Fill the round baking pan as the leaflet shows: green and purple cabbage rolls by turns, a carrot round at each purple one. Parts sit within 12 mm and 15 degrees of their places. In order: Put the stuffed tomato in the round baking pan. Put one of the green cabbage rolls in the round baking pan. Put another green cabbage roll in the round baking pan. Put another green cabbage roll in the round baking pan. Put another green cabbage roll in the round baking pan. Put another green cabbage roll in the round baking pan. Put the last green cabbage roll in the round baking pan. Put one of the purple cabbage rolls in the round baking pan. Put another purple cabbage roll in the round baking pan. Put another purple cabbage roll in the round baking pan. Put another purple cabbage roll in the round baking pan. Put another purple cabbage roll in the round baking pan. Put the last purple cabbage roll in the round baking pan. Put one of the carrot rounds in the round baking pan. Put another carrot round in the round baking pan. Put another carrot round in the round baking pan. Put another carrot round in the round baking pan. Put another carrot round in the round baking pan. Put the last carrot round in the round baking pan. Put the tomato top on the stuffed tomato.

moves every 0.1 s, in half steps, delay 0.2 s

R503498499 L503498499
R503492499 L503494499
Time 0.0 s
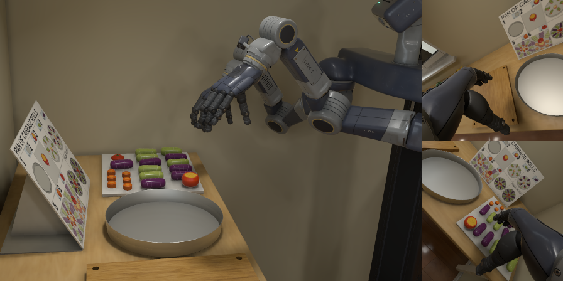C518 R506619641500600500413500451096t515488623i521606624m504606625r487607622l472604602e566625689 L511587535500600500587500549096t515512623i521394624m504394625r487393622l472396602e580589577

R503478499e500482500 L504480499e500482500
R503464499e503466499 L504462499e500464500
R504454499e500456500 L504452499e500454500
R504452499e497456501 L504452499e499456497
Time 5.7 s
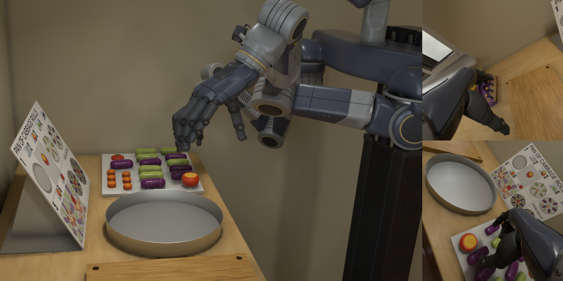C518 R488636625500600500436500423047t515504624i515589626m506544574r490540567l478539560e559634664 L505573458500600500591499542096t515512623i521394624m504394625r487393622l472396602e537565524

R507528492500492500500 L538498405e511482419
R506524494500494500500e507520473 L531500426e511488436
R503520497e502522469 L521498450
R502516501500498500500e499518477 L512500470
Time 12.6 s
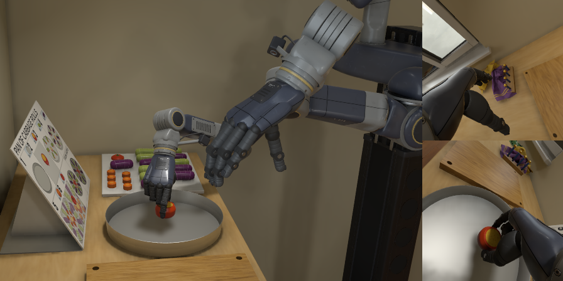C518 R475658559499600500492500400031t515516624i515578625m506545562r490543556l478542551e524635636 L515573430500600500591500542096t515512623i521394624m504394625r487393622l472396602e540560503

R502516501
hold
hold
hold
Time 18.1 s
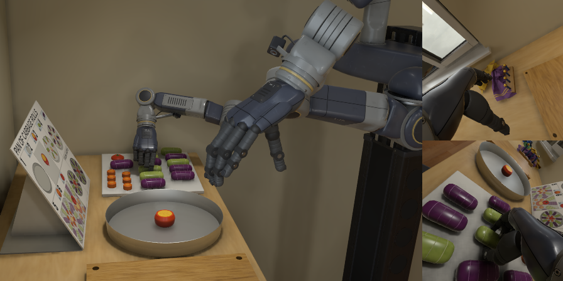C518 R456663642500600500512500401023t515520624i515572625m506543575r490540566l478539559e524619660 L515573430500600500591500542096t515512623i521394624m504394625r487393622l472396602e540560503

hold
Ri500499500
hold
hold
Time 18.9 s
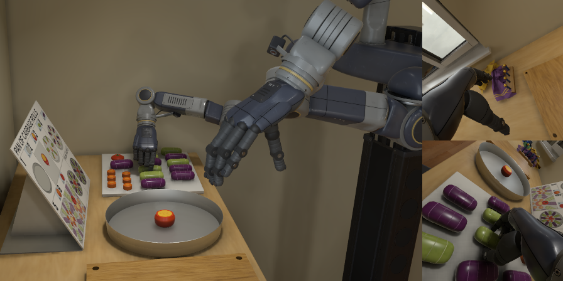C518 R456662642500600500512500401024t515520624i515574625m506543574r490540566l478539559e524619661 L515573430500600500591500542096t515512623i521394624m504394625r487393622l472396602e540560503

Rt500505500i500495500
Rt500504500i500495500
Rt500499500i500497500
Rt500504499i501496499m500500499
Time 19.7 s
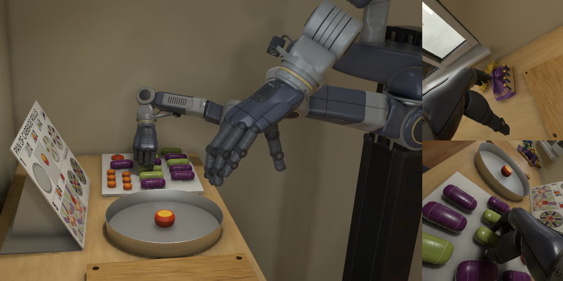C518 R456662642500600500512500401015t515525624i515567625m506543572r490541564l479539558e524619661 L515573430500600500591500542096t515512623i521394624m504394625r487393622l472396602e540560503

R503472499i502490498m500500497r500500497l500500498
R503452497m500500497r500500497l500500498
R502438488500502500500m500500497r500500497l500501498
R501438471500504500500e492486506
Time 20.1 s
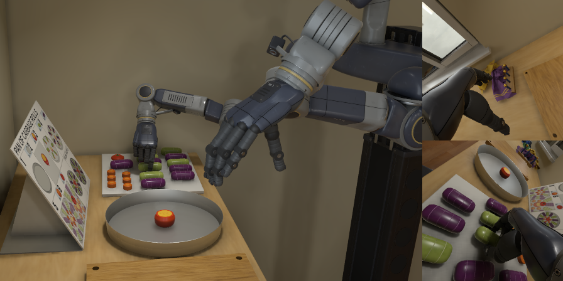C518 R456654641500600500512500401012t515527624i516566625m506543568r490540560l479539555e523618661 L515573430500600500591500542096t515512623i521394624m504394625r487393622l472396602e540560503

R500448451500508500500t501510498i501489497m500500497r500501497l500501498
R497468434500512500500
R494484411498514499500
R494494392498518499500m500501498r499501499l500501499
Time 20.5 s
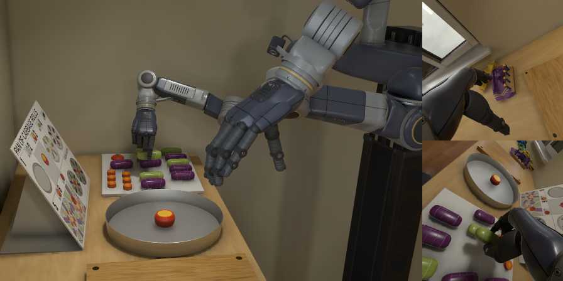C518 R455645632500600501506501400012t515528624i516565625m506543565r490541557l479541553e522618661 L515573430500600500591500542096t515512623i521394624m504394625r487393622l472396602e540560503

R494498382500522500500
R493498377499524502500e489520463
R494498375499524502500m500501499r500502499l500500499e486514461
R494498375500524500500e479510455
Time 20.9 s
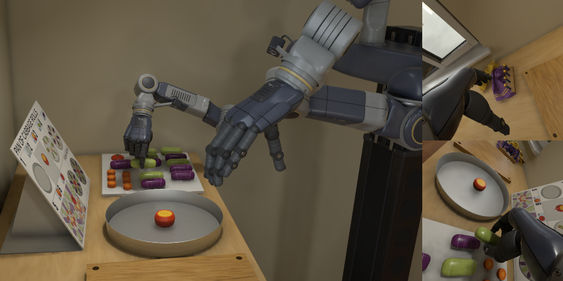C518 R453645606500600500490500400012t515528624i516565625m506544563r490542557l478542552e520623653 L515573430500600500591500542096t515512623i521394624m504394625r487393622l472396602e540560503

R494498380500522500500e476506454
R495500391497520501500e477504456
R495508408497516501500e482504460
R497522429499512502500e490506467
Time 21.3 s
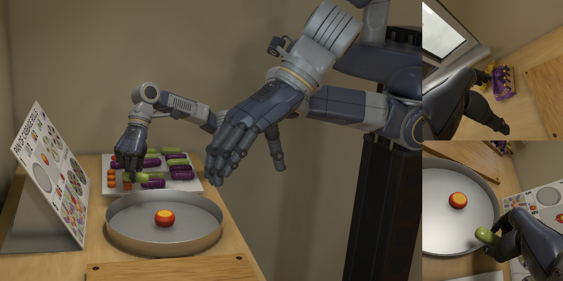C518 R452645580500600500474500404012t515528624i516565625m506545563r490543556l478541551e515624643 L515573430500600500591500542096t515512623i521394624m504394625r487393622l472396602e540560503

R498538451499508502500
R501552473499504502500
R501560490
R501552496
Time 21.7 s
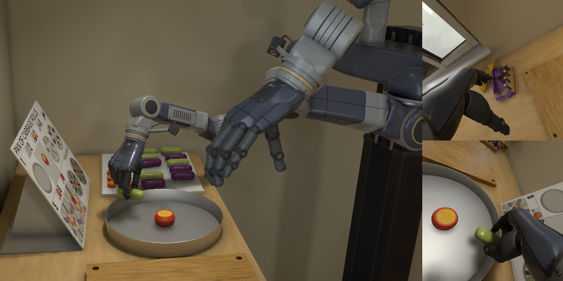C518 R451655567500600500467500406012t515528624i516565625m506545563r490543556l478541551e515627637 L515573430500600500591500542096t515512623i521394624m504394625r487393622l472396602e540560503

R500540500
R502526501
R504514501
hold
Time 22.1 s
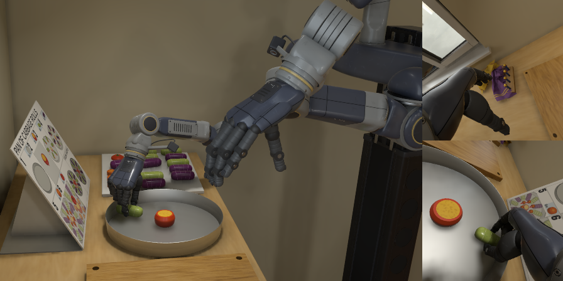C518 R451663567500600500467500405012t515528624i516565625m506545563r490543556l478541551e518630636 L515573430500600500591500542096t515512623i521394624m504394625r487393622l472396602e540560503

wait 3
Rt501507499i501494499
R500496500t500502500i500498500
Rt500499500i500501500
R502494501t500497500i500502500
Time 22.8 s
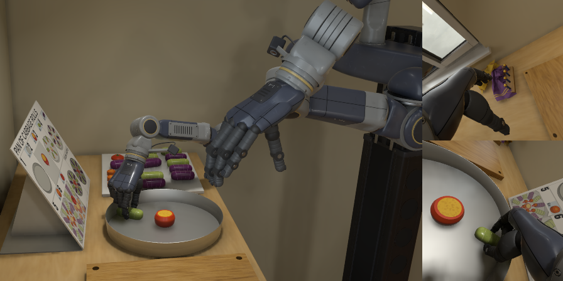C518 R451664567500600500467500405013t516528624i516566625m506545563r490543556l478541551e518631636 L515573430500600500591500542096t515512623i521394624m504394625r487393622l472396602e540560503

R504486501t500497500i500503500
R504476501500502500500t500495500i500505500m500500501r500499501l500500501
R503458503500504500500t500494500i500506500m500499505r500498504l500499504
R503442505500508500500m500498507r500499503l500499503
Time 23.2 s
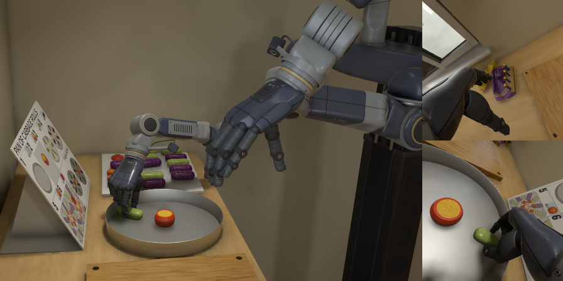C518 R451660567500600500466500406020t515523624i515571625m506545563r490543556l478541551e518630636 L515573430500600500591500542096t515512623i521394624m504394625r487393622l472396602e540560503

R504442518500518500500m500498508r500498506l501498505e492486516
R508452532500532500500m500500506r500499504l501500503
R511470548500548500500m500500504r500500504l500500503
R513486561498560499500i500501500r500500502l500500502
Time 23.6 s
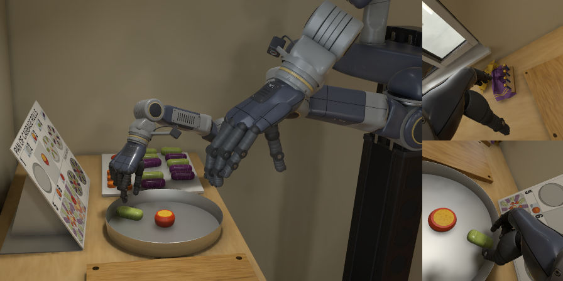C518 R451649571499600500453500412024t515519624i515574625m506543572r490541562l478540556e517628639 L515573430500600500591500542096t515512623i521394624m504394625r487393622l472396602e540560503

R515496579498566499500m500500502r500500502
R517500594501566498500r500500502l501500501
R520502608503566499500r500500502l501500501
R522504617502568501500
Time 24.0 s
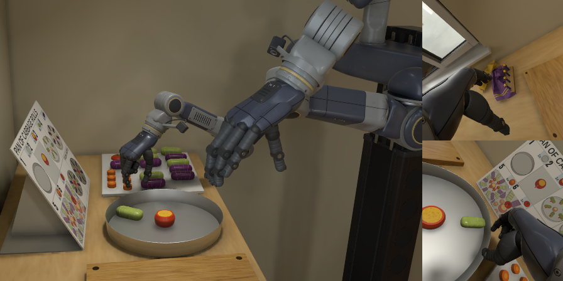C518 R455648591500600500414499449025t515519624i515575626m506543574r490541565l478540558e529636643 L516573430500600500591500542096t515512623i521394624m504394625r487393622l472396602e540560503

R522506622500568500500e558526503
R521508623501566498500l500499501
R523508626501566498500
R523510626503568499500
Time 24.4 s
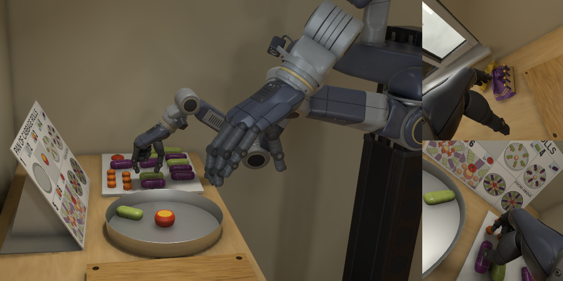C518 R458649615499600499400499493025t515519624i515575626m506543574r490541566l479539559e543643643 L516573430500600500591500542096t515512623i521394624m504394625r487393622l472396602e540560503

R521510623503568499500
R521510623501566498500e516502503
R523510624501566498500e508498509
R523508624503568499500e498496512
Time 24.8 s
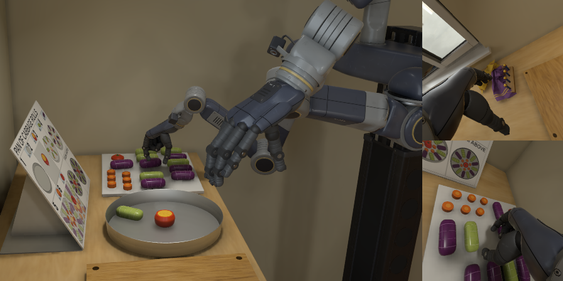C518 R463651643499600499410500544025t515519624i515575626m506543574r490541566l479539560e550645642 L515573430500600500591500542096t515512623i521394624m504394625r487393622l472396602e540560503

R521506619503568499500e490492516
R519506612500568500500e483486520
R518504597500566500500
R515504581501566498500
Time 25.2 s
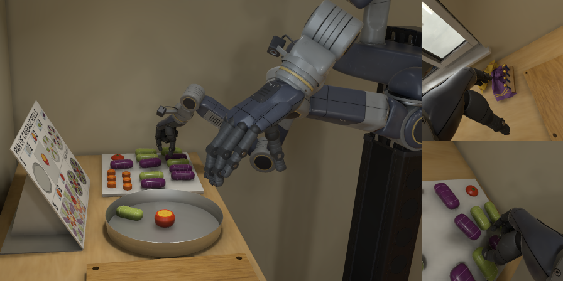C518 R467653672499600499450500586025t515519624i515575626m506543575r490541566l479539560e549644645 L515573430500600500591500542096t515512623i521394624m504394625r487393622l472396602e540560503

R512502565503560499500
R509500549502552501500
R507500534500536500500
R504498518500522500500
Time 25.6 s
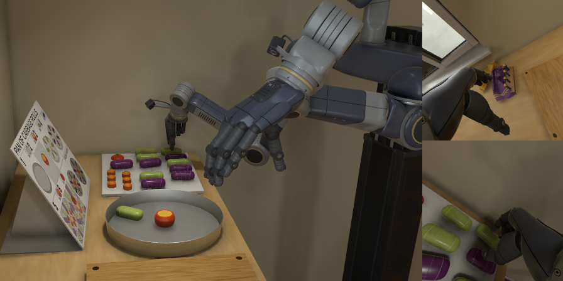C518 R469654685499600500487500599025t515519624i515575626m506543575r490541566l479539560e542640648 L515573430500600500591500542096t515512623i521394624m504394625r487393622l472396602e540560503

R504498508
hold
hold
hold
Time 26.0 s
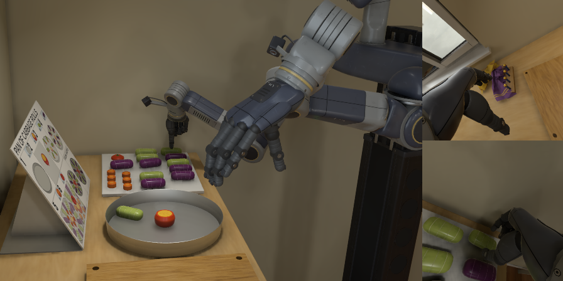C518 R470654687500600500497500600025t515519624i515575626m506543575r490541566l479539560e540639649 L515573430500600500591500542096t515512623i521394624m504394625r487393622l472396602e540560503

R501508498500498500500
R498518499500494500500
R498528499
R500532500
R503526499e509506499
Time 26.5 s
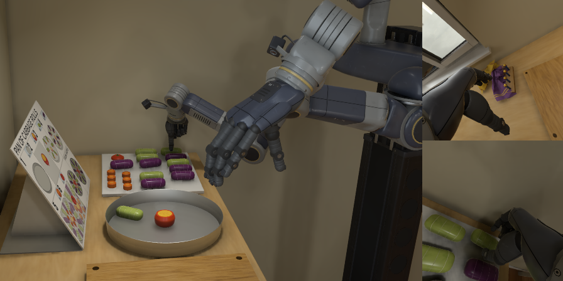C518 R469659687500600500495500600025t515519624i515575626m506543575r490541566l479539560e541640648 L515573430500600500591500542096t515512623i521394624m504394625r487393622l472396602e540560503

R503516499
hold
hold
hold
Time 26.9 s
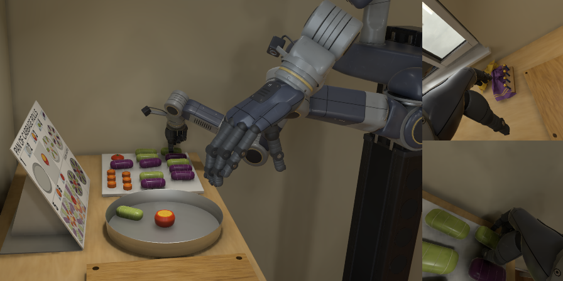C518 R469662687500600500494500600025t515519624i515575626m506543575r490541566l479539560e543641647 L515573430500600500591500542096t515512623i521394624m504394625r487393622l472396602e540560503

Rt500505500i500495500
hold
Rt500505500i500495500
Rt500504500i500495500
Rt500504500i500495500
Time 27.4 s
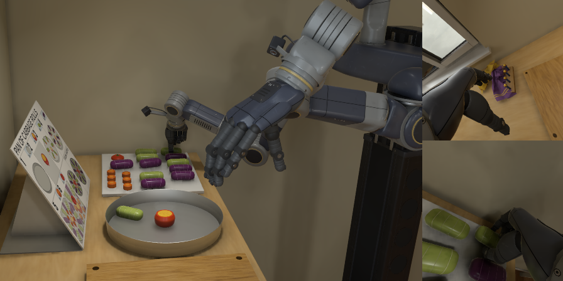C518 R469662687500600500494500600019t515523624i515571626m506543575r490541566l479539560e543641647 L515573430500600500591500542096t515512623i521394624m504394625r487393622l472396602e540560503

Rt499500500i500499500
Rt500504499i500495499m500500499r500500499l500501499
Rt501508498i501491498m500500497r500500497l501501498
Rt501512497i501488497l501500497
Rm500500497r500500497l501500497
